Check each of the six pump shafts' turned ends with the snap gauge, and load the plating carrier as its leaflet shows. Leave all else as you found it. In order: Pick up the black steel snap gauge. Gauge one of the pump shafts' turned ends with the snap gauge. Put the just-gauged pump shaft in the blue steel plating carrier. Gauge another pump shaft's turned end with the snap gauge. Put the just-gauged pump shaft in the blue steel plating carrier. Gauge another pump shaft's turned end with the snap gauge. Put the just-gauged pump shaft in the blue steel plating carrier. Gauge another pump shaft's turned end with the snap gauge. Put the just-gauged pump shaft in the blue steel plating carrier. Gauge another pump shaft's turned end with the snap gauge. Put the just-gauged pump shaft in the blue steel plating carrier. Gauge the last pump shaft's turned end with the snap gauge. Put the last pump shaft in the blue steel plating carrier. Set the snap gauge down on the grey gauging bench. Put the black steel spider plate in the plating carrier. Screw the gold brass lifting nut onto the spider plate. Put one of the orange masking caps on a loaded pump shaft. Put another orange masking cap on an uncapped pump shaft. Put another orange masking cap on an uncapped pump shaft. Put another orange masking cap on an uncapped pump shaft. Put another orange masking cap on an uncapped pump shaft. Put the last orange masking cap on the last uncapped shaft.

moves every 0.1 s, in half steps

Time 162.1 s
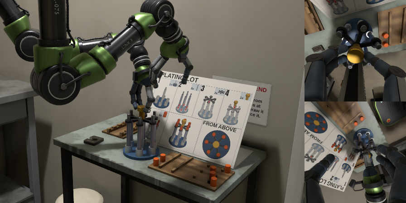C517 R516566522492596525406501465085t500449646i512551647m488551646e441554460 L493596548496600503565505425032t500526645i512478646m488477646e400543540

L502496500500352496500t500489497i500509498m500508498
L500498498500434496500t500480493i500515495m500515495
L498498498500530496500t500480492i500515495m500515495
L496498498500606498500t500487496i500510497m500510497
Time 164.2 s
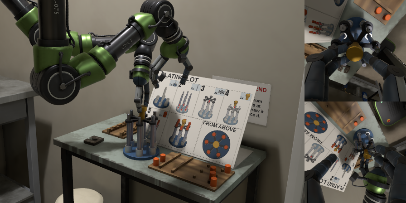C517 R516566522492596525406501465076t500453646i512547647m488547646e440554460 L492596548500600503480503402025t500522644i512477647m488482645e412535543

R487518483496502498500t500509500i500493500m500493500 L504492498t500503500i500498500m500498500
R483522481492502496500t500503500i500497500m500496500 L502484498t500504500i500497500m500498500
R479524481488504496500t500505500i500495500m500495500 L500472498t500508501i500495500m500491500
R477524483484504495500t500504500i500495500m500495500 L498466500t500506501i500495500m500490500
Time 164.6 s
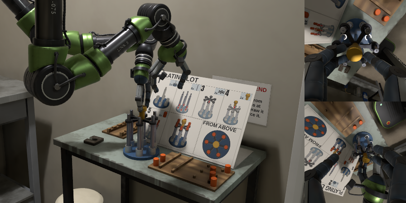C517 R514569519494597522406502466068t500458646i512543647m488542646e437553457 L493594548500600503479503402035t500527644i512473647m488476646e412534543

R475524483482504495500t500505500m500495500 L494466506500498498500t500503501m500491500
R476524487480504495500t500505500i500495500m500495500 L493470520496494496500t500501501m500497501
R476526489480506495500t500505500i500495500m500495500 L490474540490490492500
R478528495480506493500t500505500i500495500m500495500 L485480567485486485500
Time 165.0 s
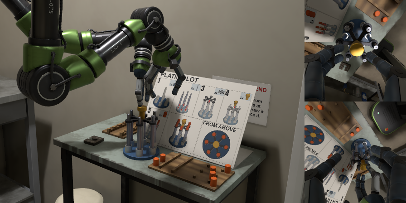C517 R511573517496599512405500468056t500463646i512538647m488537646e435553454 L493589550502600501482502402044t500531645i512470647m488469647e411535544

R480534497480506493500t500505500i500492500m500495500 L480486591483482481500m500501500
R482544503482504493500t500505500i500495500m500495500 L476496613481480479500
R486560505486504495500t500505500i500492500m500492500 L475506625481478479500
R488584508490502498500t500505500m500495500 L473520629481480479500
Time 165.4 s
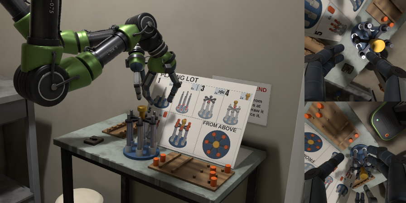C517 R508580517500600502404501471044t500469646i512531647m488530647e434553452 L491588565513599492491493401044t500531645i512470647m488470647e406537552

R492608510t500506500i500495500m500495500 L471530629483480479500
R494636510t500506500i500495500m500495500 L471536623483482481500
R494654508t500506500i500495500m500495500 L474538615485482481500
R496658504t500505500i500495500m500495500 L476536601489486486500
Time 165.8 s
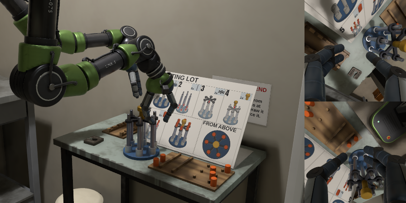C517 R508599519500600500404500471030t500476646i512524647m488524647e433552450 L487593585524596484500483401044t500531645i512470647m488470647e403535562

R496648502t500502500i500498500m500498500 L479532587492490490500
R496620500t500508497i500493498m500494498 L483524567496494494500
R496588500t500501500i500498500m500498500 L488516548
R496552498t500505498i500496499m500497499 L493508528
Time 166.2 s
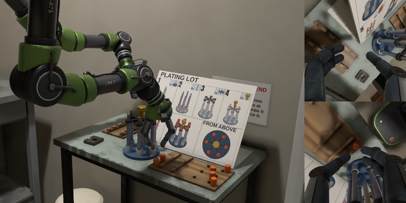C517 R507620519500600500404500471019t500482644i512519646m488519646e433552450 L485598597529594482504480402044t500531645i512470647m488470647e403531569

R498526498t500497501i500501501m500500501
hold
hold
hold
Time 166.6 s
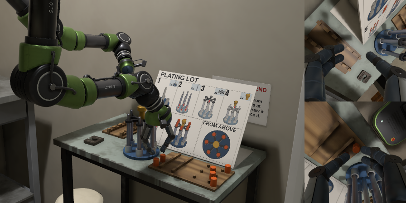C517 R507623519500600500404500471022t500480645i512519647m488519647e434552450 L484598598529594482504480402044t500531645i512470647m488470647e404530570

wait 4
L498498498
hold
hold
R496510500
R496522500
R496534500
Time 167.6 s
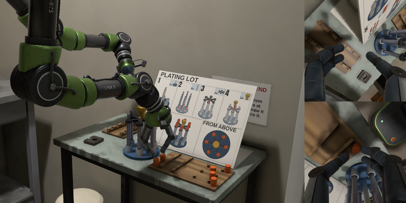C517 R507624519500600500404500471022t500480645i512519647m488519647e434552450 L484598598529594482504480402044t500531645i512470647m488470647e404530570

R498536500
R498536500
R498530500500500498500t500504500i500495500m500496500
R498522500m500495500
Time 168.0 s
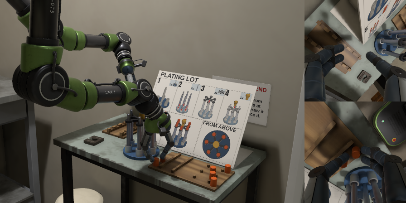C517 R507630519500600500404500471021t500480645i512519647m488519647e435552451 L485598599529594482504480402044t500531645i512470647m488470647e404530570

R498514500t500504500i500495500m500495500
Rt500503499i500497499m500497499
Rt500511496i500491497m500492497
R498500498t500502499i500497499m500498499
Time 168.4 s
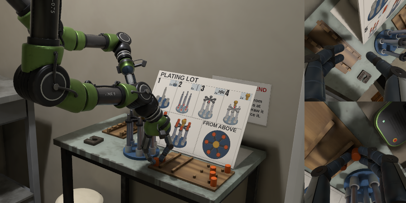C517 R507632519501600500404501471010t500486644i512513646m488513646e435553451 L484598598529594482504480402044t500531645i512470647m488470647e404530570

Rt500506498i500494498m500495498
Rt500510496i500490496m500491497
Rt500513495i500489496m500490497
R498496498t500511495
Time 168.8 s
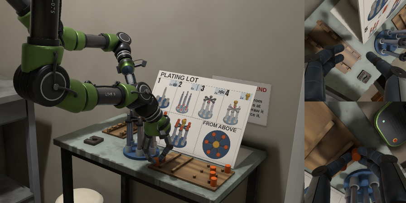C517 R507632519501600500404501471008t500487644i512512646m488512645e435553451 L484598598529594482504480402044t500531645i512470647m488470647e404530570

R498480498t500510496m500492497
R498458500t500509496i500491496m500493497
R496422502t500508498i500492497
R492390508500498500500t500507498m500494498
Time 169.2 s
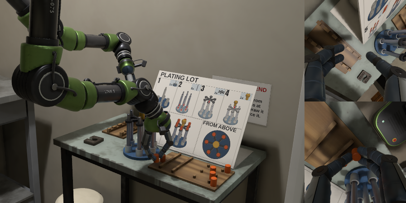C517 R507627519501600500404501471008t500487644i512512646m488512646e434552450 L485598599529594482504480402044t500531645i512470647m488470647e404530570

R479362517500496500500
R467346527500494500500t500506497i500493497m500495498
R450346546500492500500t500505498i500495498m500496499
R435352564500490502500m500497499
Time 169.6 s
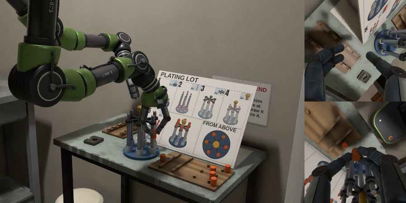C517 R503605523501600500405501469008t500486644i512512646m488512646e434552448 L484598598529594482504480402044t500531645i512470647m488470647e404530570

R423372587500488502500
R414394607500486502500m500496498
R415426623500484500500
R423456629500484500500
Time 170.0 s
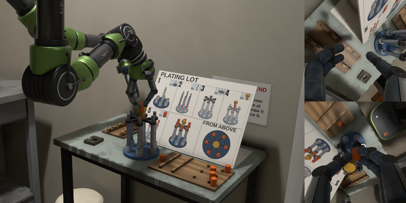C517 R492587538501600500407501462009t500486644i512513646m488512646e441553454 L485598598529594482504480402044t500531645i512470647m488470647e404530570

R441492618500486502500t500506498i500494498m500495498
R460520597500490502500i500493498
R478540563t500507497
R489546536
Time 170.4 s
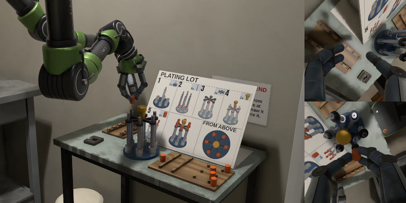C517 R484588554501600500410501457008t500486644i512512646m488512646e445554466 L484598599529594482504480402044t500531645i512470647m488470647e404530570

R495536516
Rt500506498
hold
hold
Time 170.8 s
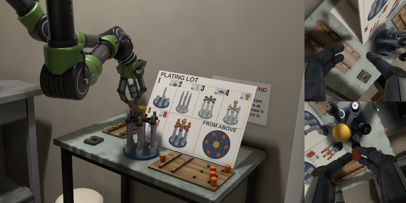C517 R484593557501600500410501456008t500487644i512512646m488512646e446554467 L484598598529594482504480402044t500531645i512470647m488470647e404530570

hold
hold
R500502498496498506500
R500506498492498510500
R500510498492498510500t500505499i500494498m500496499
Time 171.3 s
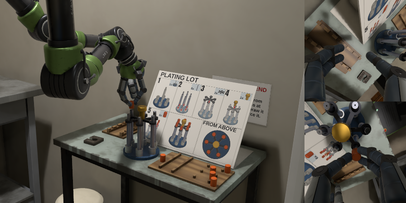C517 R484593556499600498410498456008t500486644i512512646m488512646e446553468 L484598599529594482504480402044t500531645i512470647m488470647e404530570

R500514498494498508500
R500522498
R498526498t500504498i500495498m500497499
R498530498t500503498i500496498m500498499
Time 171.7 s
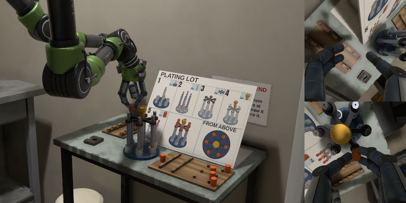C517 R484596557495600496411494455009t500486645i512512646m488512646e446553469 L484598599529594482504480402044t500531645i512470647m488470647e404530570

R498530498t500502499i500497499m500499500
R498522498
R498512498500500500500t500505498i500495498m500496498
Rt500507498i500494498m500495498
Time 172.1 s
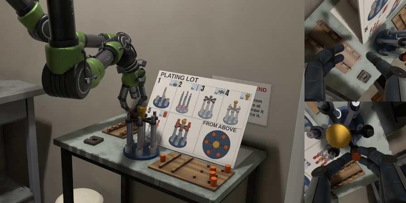C517 R484600556495600495411494455009t500486645i512512646m488512646e446553468 L484598598529594482504480402044t500531645i512470647m488470647e404530570

hold
Ri500493497m500495498
hold
Rt500504498i500495498m500497499
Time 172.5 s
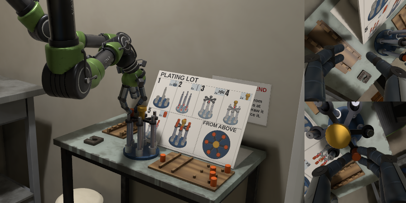C517 R484600556495600495411494455008t500486645i512512646m488512646e446553468 L484598599529594482504480402044t500531645i512470647m488470647e404530570

R498498500t500502500i500499500m500499500
R498496500t500499500i500501500m500501500
Rt500498500i500502500m500502500
R498494498t500497500i500503500m500504500
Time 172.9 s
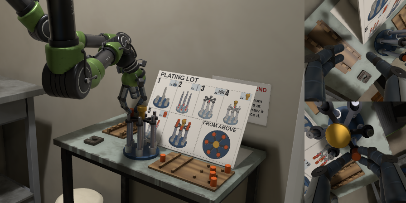C517 R484600556495600495411494455012t500484645i512514646m488513646e446553469 L484598599529594482504480402044t500531645i512470647m488470647e404530570

R498480498t500497500i500504500
R500462498t500498500
R506440494i500503500m500502500
R514426489t500499500m500502500
